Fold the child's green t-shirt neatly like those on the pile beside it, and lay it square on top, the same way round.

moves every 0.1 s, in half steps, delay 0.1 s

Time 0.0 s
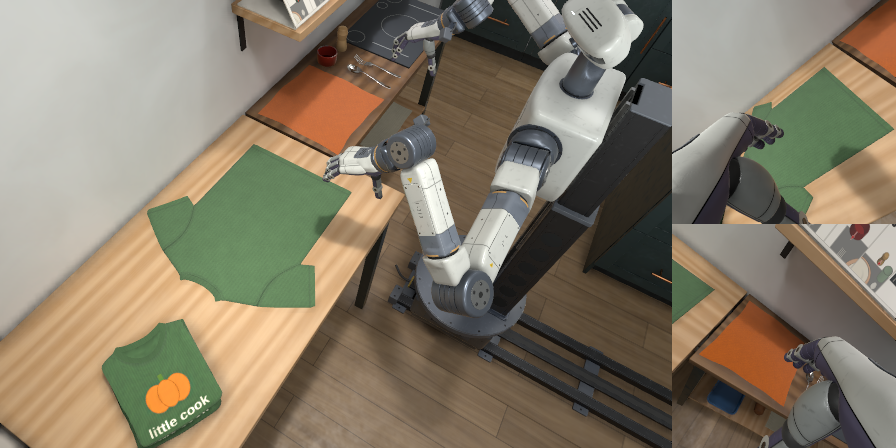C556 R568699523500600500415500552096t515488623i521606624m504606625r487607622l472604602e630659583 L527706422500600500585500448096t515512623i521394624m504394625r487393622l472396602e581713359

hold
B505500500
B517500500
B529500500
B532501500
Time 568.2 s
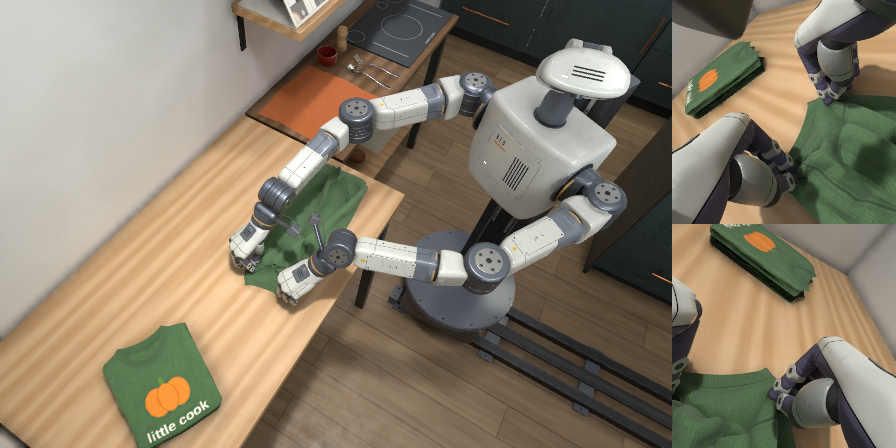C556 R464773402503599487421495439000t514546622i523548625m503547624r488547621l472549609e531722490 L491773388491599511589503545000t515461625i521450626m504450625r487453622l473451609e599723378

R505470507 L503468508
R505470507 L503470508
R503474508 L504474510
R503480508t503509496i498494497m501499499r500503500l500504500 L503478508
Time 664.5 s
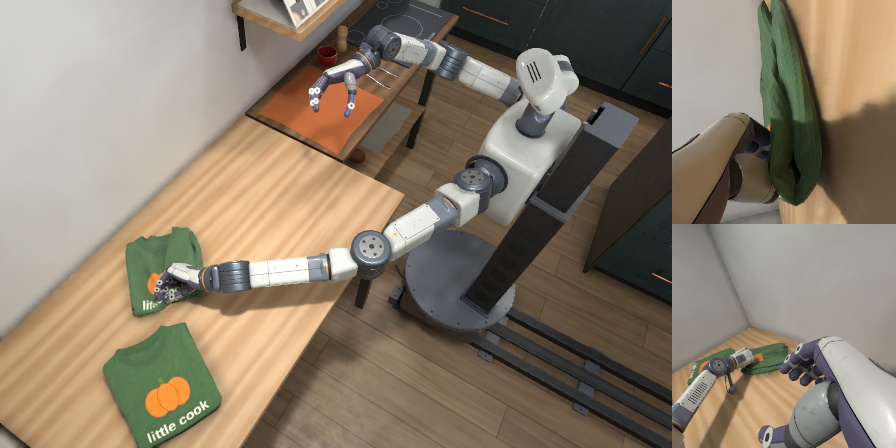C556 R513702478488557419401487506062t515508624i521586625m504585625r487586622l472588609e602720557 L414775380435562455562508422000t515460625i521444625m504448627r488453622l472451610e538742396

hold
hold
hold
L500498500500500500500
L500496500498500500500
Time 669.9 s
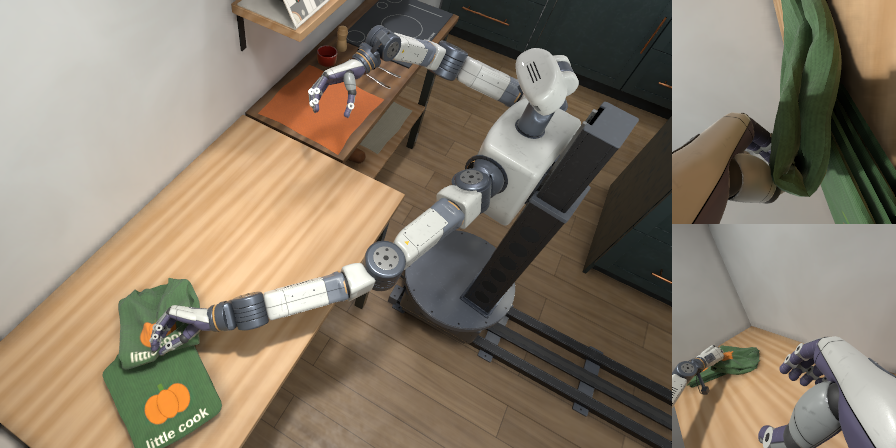C556 R513702477488557419401487506062t515508624i521586625m504585625r487586622l472588609e602720557 L422759342437539433574506433000t516461625i519445625m507447627r488453622l472451610e545739387

hold
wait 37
L503500493500498500500
L504502489
L508502485
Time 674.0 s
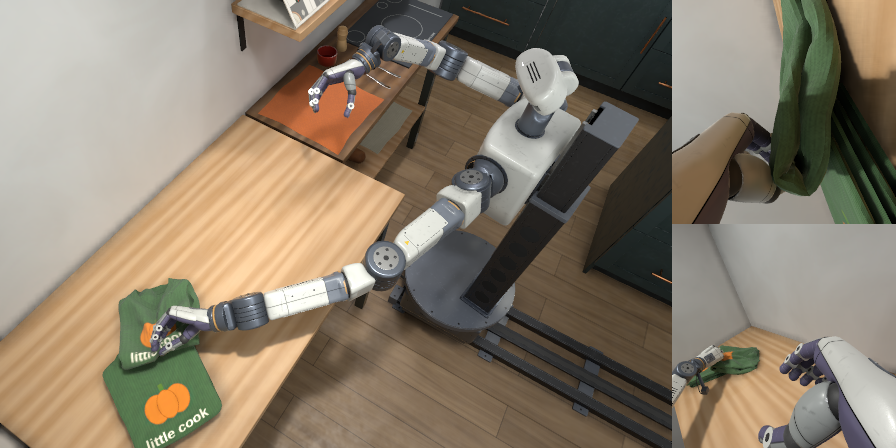C556 R513702477488557419401487506062t515508624i521586625m504585625r487586622l472588609e602720557 L422759341437539433575506434000t516461625i519445625m507447627r488453622l472451610e545739387

L507502483
L509502480498498500500
L507504483
L511502478498498500500
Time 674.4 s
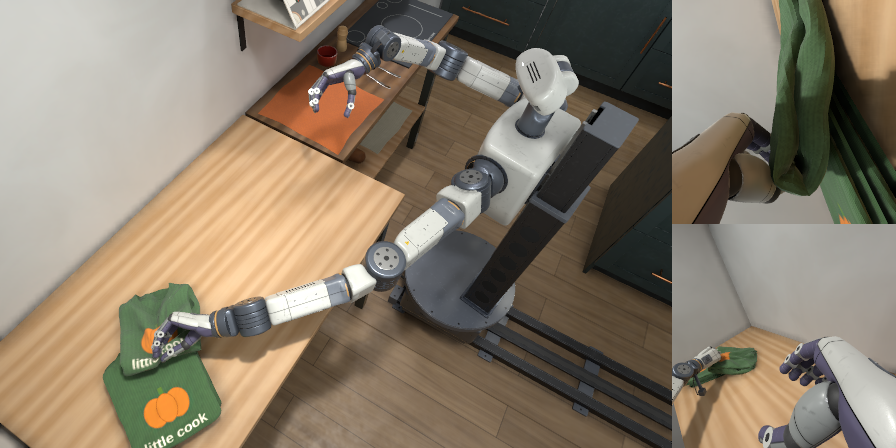C556 R513702477488557419401487506062t515508624i521586625m504585625r487586622l472588609e602720557 L424760337438538432575506434000t516461625i519445625m507447627r488453622l472451610e546739386

L511502478500498500500
L512502476500496500500
L512504476
L514504473498498500500
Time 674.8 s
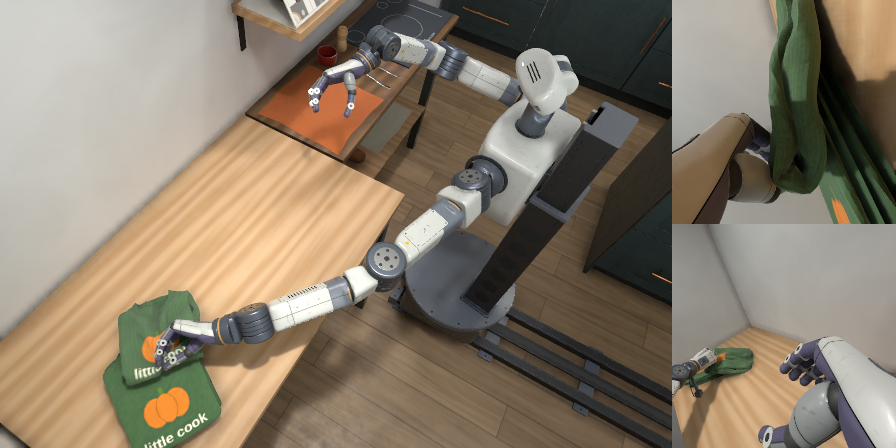C556 R513702477488557419401487506062t515508624i521586625m504585625r487586622l472588609e602720557 L426760333439538431576506436000t516461625i519445625m507447627r488453622l472451610e546740386

L514504473498498500500
L514504473498496500500
L514504473
L516502473500498500500
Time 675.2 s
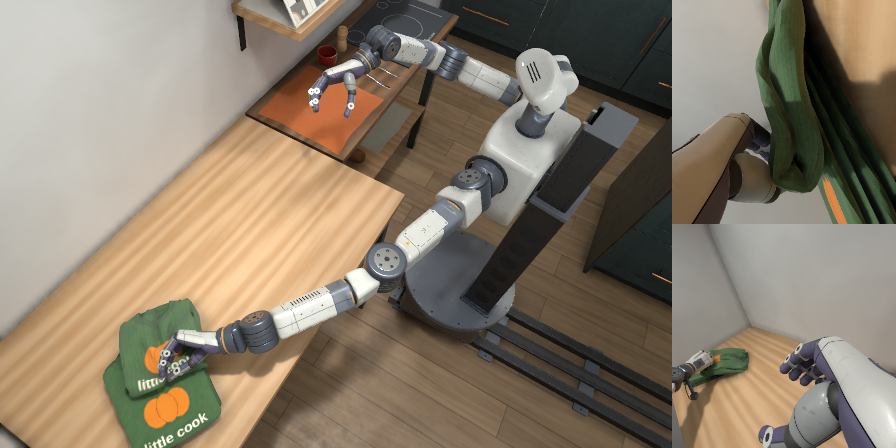C556 R513702477488557419401487506062t515508624i521586625m504585625r487586622l472588609e602720557 L429761327440537429578505437000t516461625i519445625m507447627r488453622l472451610e546740386

L516504473500498500500
L516504473500496500500
L516504475
L516504477500498500500
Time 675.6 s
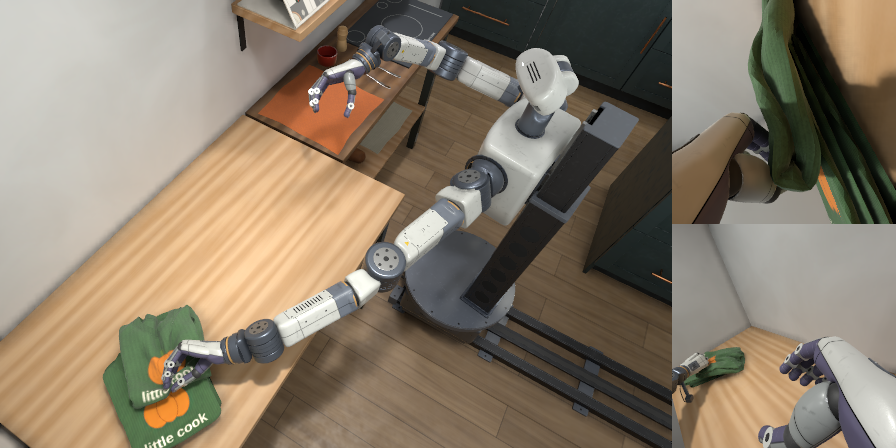C556 R513702477488557419401487506062t515508624i521586625m504585625r487586622l472588609e602720557 L432762322441538428579506439000t516461625i519445625m507447627r488453622l472451610e546740386

L516504477498498500500
L514504477498496500500
L515504479
L515504481
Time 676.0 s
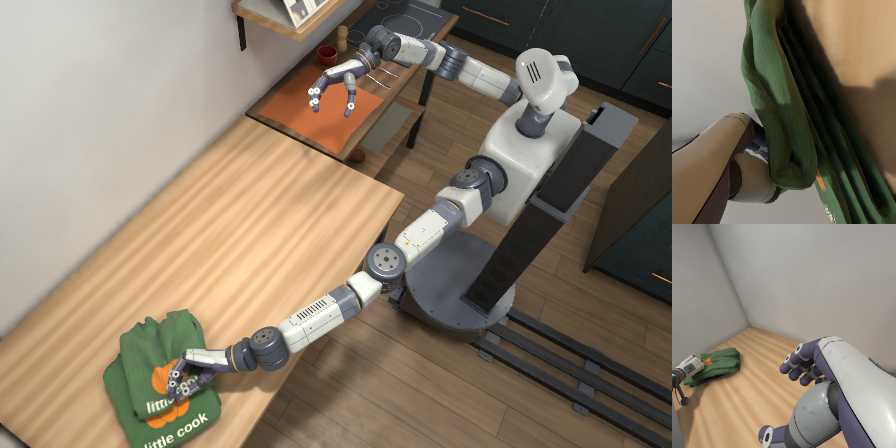C556 R513702477488557419401487506062t515508624i521586625m504585625r487586622l472588609e602720557 L435763317442537427580505440000t516461625i519445625m507447627r488453622l472451610e546740386

L515502481500498500500
L513502484
L511502484500498500500
L510504486
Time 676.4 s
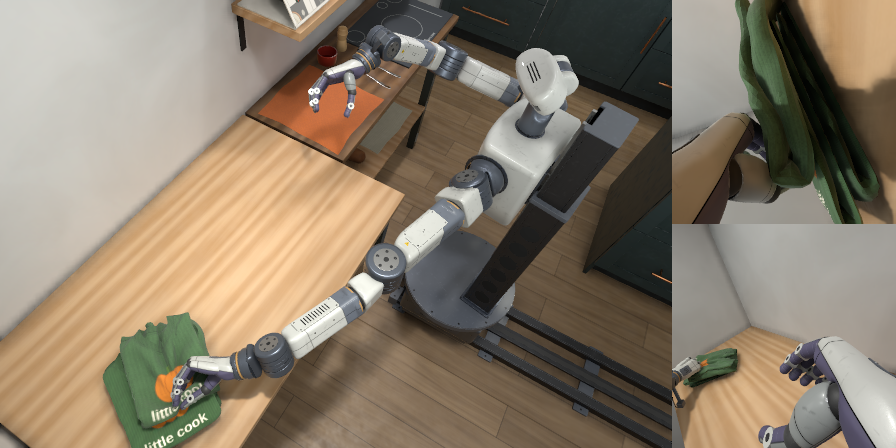C556 R513702477488557419401487506062t515508624i521586625m504585625r487586622l472588609e602720557 L438763313443537426580505441000t516461625i519445625m507447627r488453622l472451610e546741386

L508502488500498500500
L505502493
hold
hold
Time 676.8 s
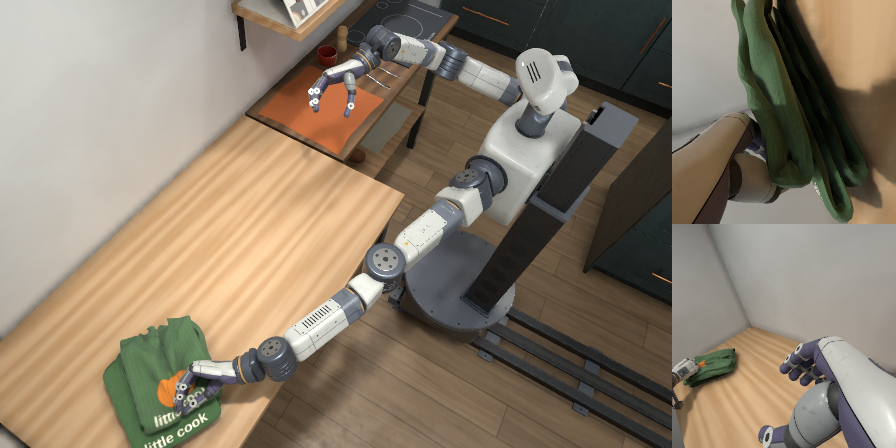C556 R513702477488557419401487506062t515508624i521586625m504585625r487586622l472588609e602720557 L439763312444537426581505441000t516461625i519445625m507447627r488453622l472451610e546741386

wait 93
Lt502472487i500513495m498510495r499497500l499498500
L502500498t501492495i501499499m498497498r499486502l497488501
L503500495t499516500i501487501m498480499r499478501l498478501
Lt500522500i501484500m499479499r500477500l501474500
L502500498t499526500i501481500m499484499r501486499
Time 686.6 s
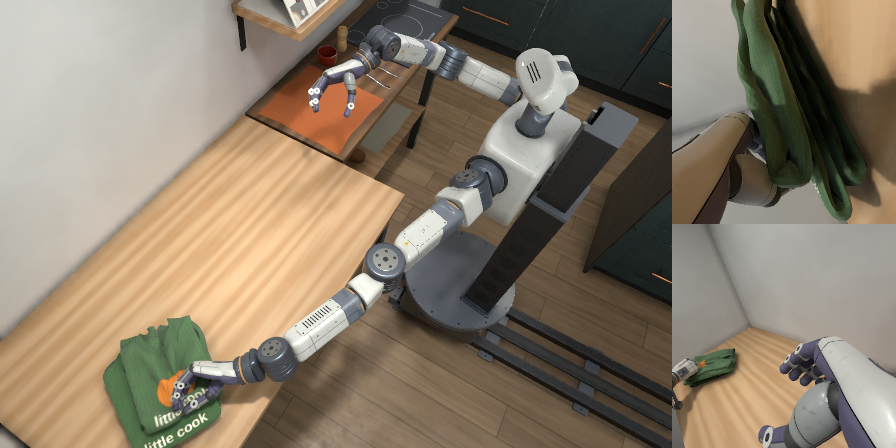C556 R513702477488557419401487506062t515508624i521586625m504585625r487586622l472588609e602720557 L440763311444537426581505441014t516466624i520437626m505436626r487436623l470435611e546741386

L502500498t500514499i501486499m499490499r501492499l502491499
L504500497t500505499i501489499r500494499l501496499
L504500497m500497500r500495499
L504500497i500496500
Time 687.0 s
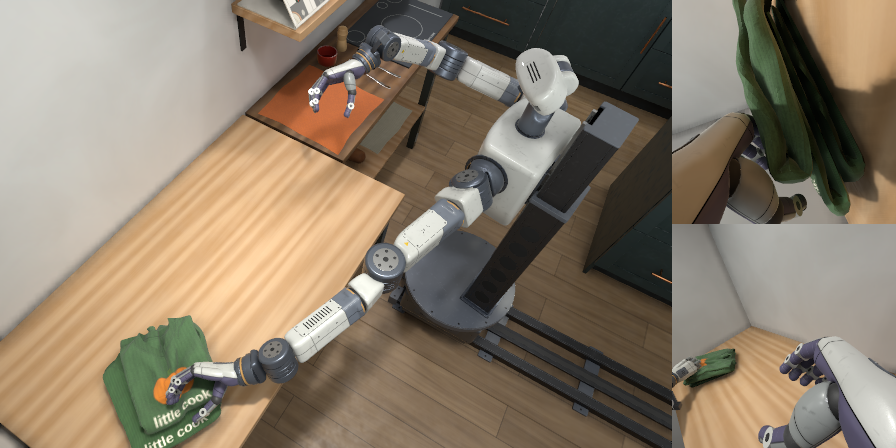C556 R513702477488557419401487506062t515508624i521586625m504585625r487586622l472588609e602720557 L440763311444537426581505441049t515485624i521420625m504422625r487424622l472421610e546741386

L502500498
L502502498i500500501
L502502498i500501500
L502500498i500502500
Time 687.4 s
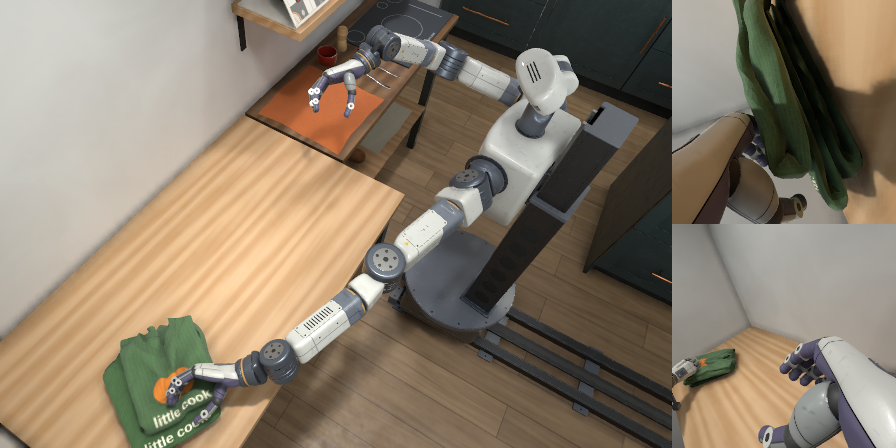C556 R513702477488557419401487506062t515508624i521586625m504585625r487586622l472588609e602720557 L441763310444537426581505441050t515485624i521418625m504422625r487421621l472420609e546741386

L502500498i500503500
L504500497
L504498497i500502500
L502490498e512492486
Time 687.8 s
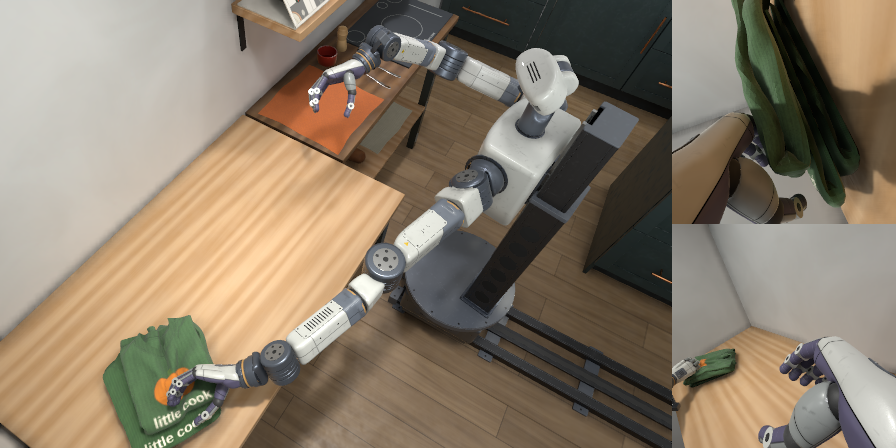C556 R513702477488557419401487506062t515508624i521586625m504585625r487586622l472588609e602720557 L441763310444537426581505441048t515485624i521421625m504422625r487421621l472420609e546741386

L502484500500500498500i500501500e524484476
L507478503501502496500e532476470
L507472505501502496500e523474478
L507468505501502496500e517478483
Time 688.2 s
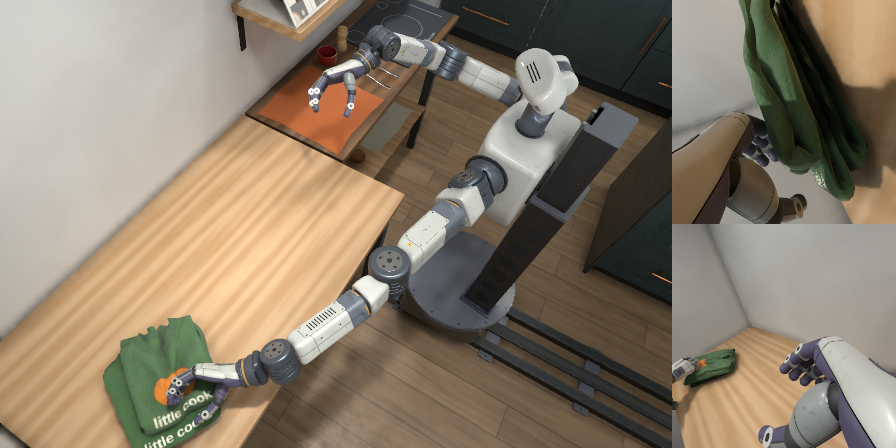C556 R513702477488557419401487506062t515508624i521586625m504585625r487586622l472588609e602720557 L442761310444538426581504441048t515485624i521422625m504422625r487421621l472420609e550738382

L505466505501502496500e510484488
L507466503501502496500e509486492
L505468503501502496500e504492499
L505474503499502496500e500492498
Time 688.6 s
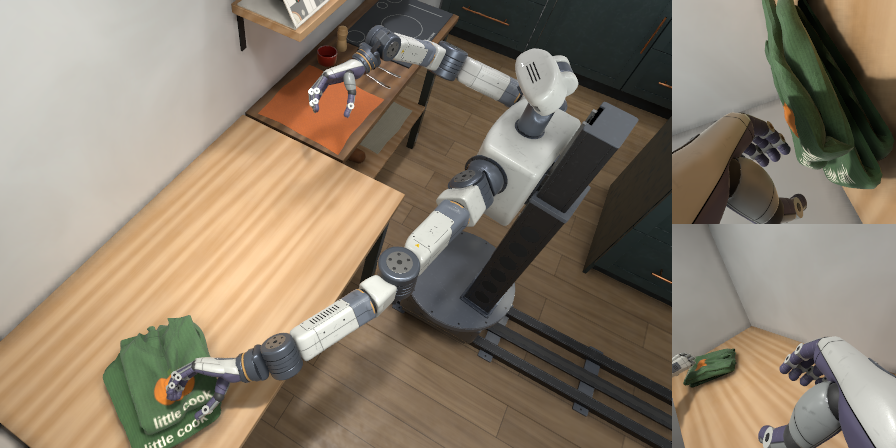C556 R513702477488557419401487506062t515508624i521586625m504585625r487586622l472588609e602720557 L443754311444540427580502440048t515485624i521422625m504422625r487421621l472420609e553734380

L503480504499500496500e500494500
Le500496500
L500496500
hold
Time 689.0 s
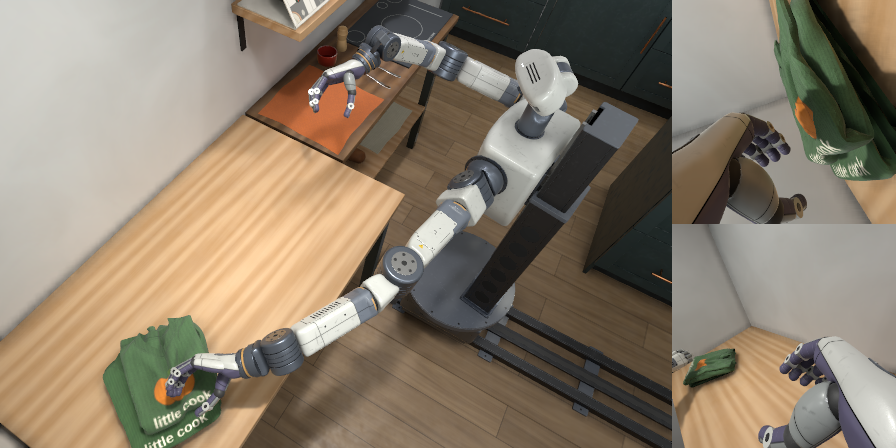C556 R513702478488557419401487506062t515508624i521586625m504585625r487586622l472588609e602720557 L444750312445542427580500440048t515485624i521422625m504422625r487421621l472420609e553733380

hold
hold
L500500500502500500500
L500500502504500499500
L499502506506500499500
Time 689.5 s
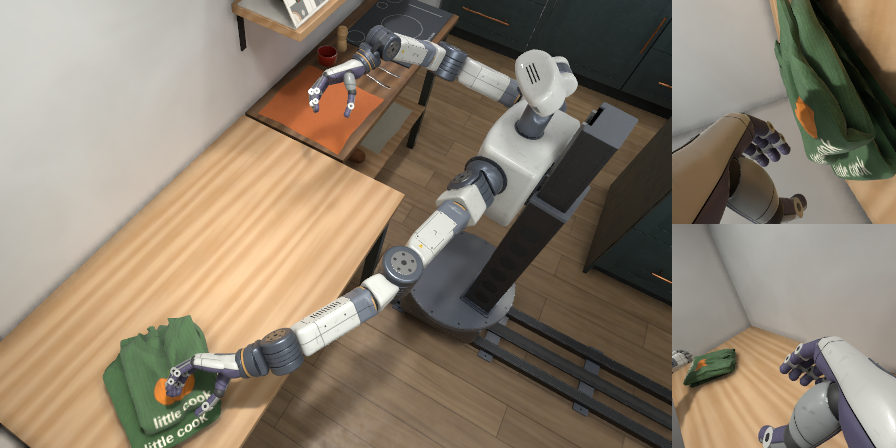C556 R513702477488557419401487506062t515508624i521586625m504585625r487586622l472588609e602720557 L444750311445542428580500440048t515485624i521422625m504422625r487421621l472420609e553733380

L496504513510500498500
L495506519514498498500
L494508523518496497500
L494508525522494498500e504502497
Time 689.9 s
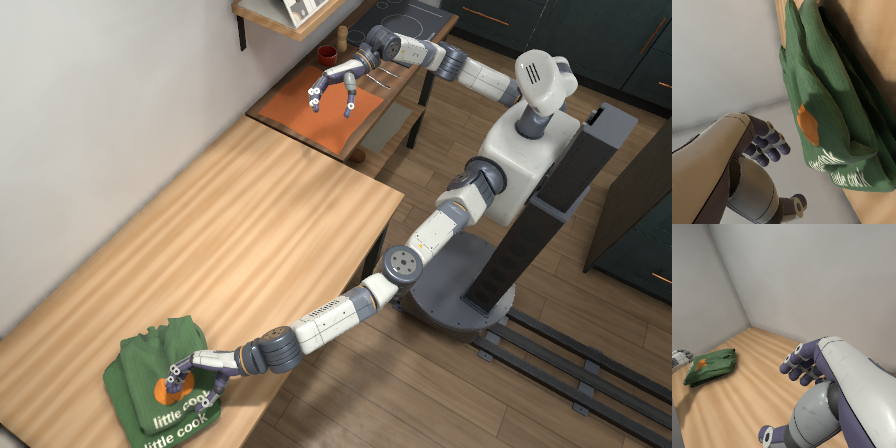C556 R513702477488557419401487506062t515508624i521586625m504585625r487586622l472588609e602720557 L443751315447549431580504441048t515485624i521422625m504422625r487421621l472420609e553732380

L495508531526494498500e503506495
L496506535528492497500e507504493
L496506535530488495500e506500497
L498506537532486495500e503500495
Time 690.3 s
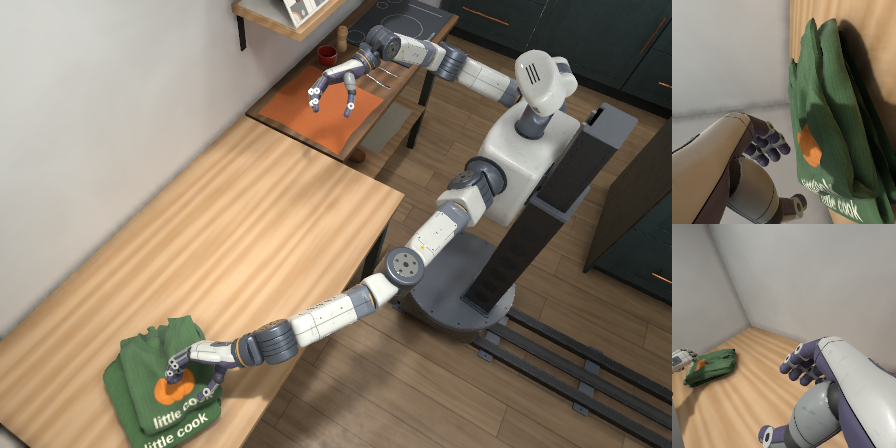C556 R512702477488557419401487506062t515508624i521586625m504585625r487586622l472588609e602720557 L442753320450560437583512445048t515485624i521422625m504422625r487421621l472420609e553733379

L498504537534484496500e506500497
L498502537534480496500e504502497
L500498535534478496500e504502497
L500494535534474498500e504502497
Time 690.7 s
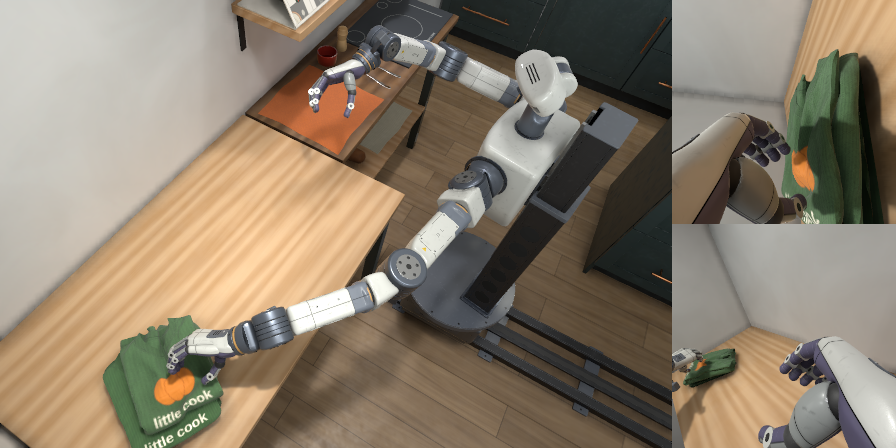C556 R513702477488557419401487506062t515508624i521586625m504585625r487586622l472588609e602720557 L443754328459575447589520459048t515485624i521422625m504422625r487421621l472420609e554733378

L501492532533472503500e509502492
L501490528531470503500e509504494
L502486524529470505500e505504493
L500480522530468507500e504502497
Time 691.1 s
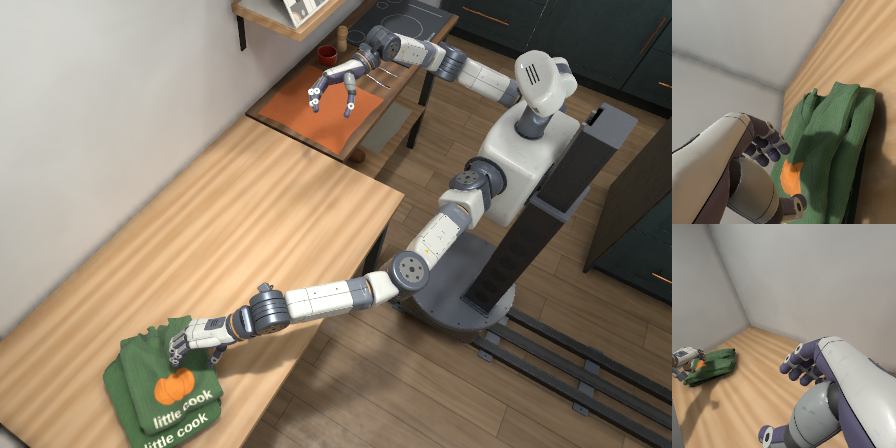C556 R513702477488557419401487506062t515508624i521586625m504585625r487586622l472588609e602720557 L443753336469586460595528486048t515485624i521422625m504422625r487421621l472420609e556734377

L501480520526468510500e505504493
L501478518524468512500e507504493
L500476514522468512500e508504497
L500476510520472513500e500504498
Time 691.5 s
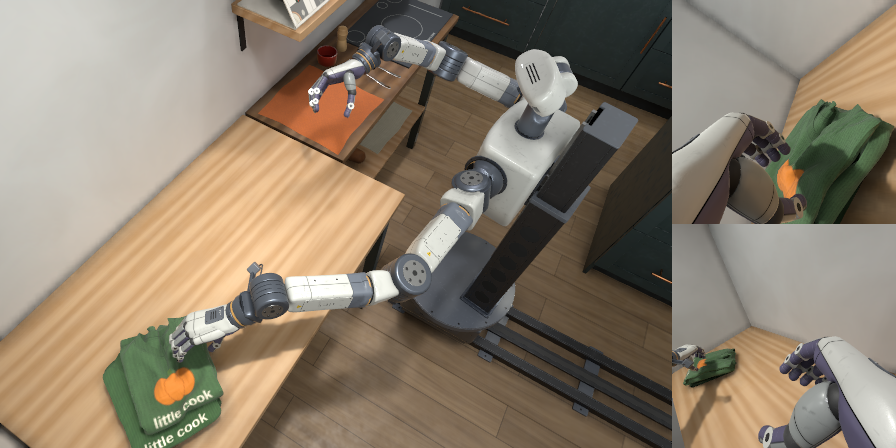C556 R513702477488557419401487506062t515508624i521586625m504585625r487586622l472588609e602720557 L443749340470590469594534510048t515485624i521422625m504422625r487421621l472420609e557735376

L498476511519474515500e502506498
L499478508517476515500
L501478506514480514500
L501480504512484512500
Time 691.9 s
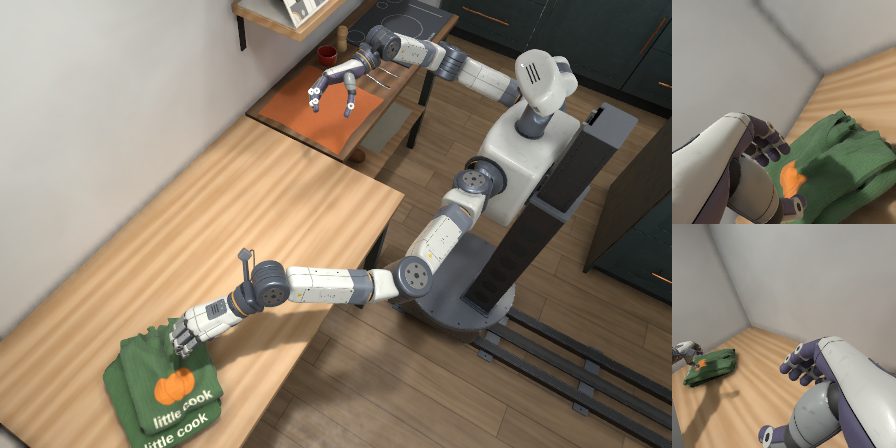C556 R512702477488557419401487506062t515508624i521586625m504585625r487586622l472588609e602720557 L443744342467591475586540532048t515485624i521422625m504422625r487421621l472420609e557735376

L499484504510486511500
L498490502505490507500
L500494502503494504500
hold
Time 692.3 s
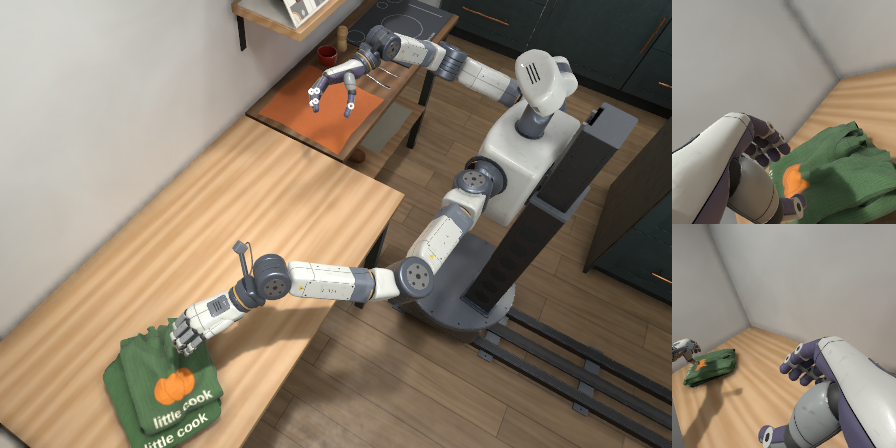C556 R513702477488557419401487506062t515508624i521586625m504585625r487586622l472588609e602720557 L443741343462590478579544544048t515485624i521422625m504422625r487421621l472420609e558735375

hold
hold
Lt502499501i500498500
Lt524486500i501484499m500491502r500498501l500499500
Lt547465489i503464493m500472503r499484502l498493499
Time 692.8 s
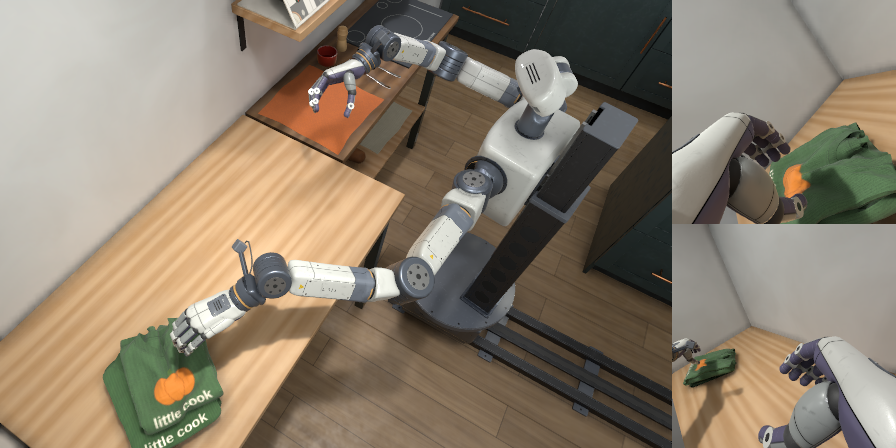C556 R513702477488557419401487506062t515508624i521586625m504585625r487586622l472588609e602720557 L443740343462590478578544545048t522482625i521417625m504420626r487421622l472420609e558735375

Lt550444472i504448480m500449494r497459494l494482495
Lt525435457i504454475m500440478r496444480l490468485
Lt493442459m501456476r496455477l490466478
Lt487467475i502488489l494478483
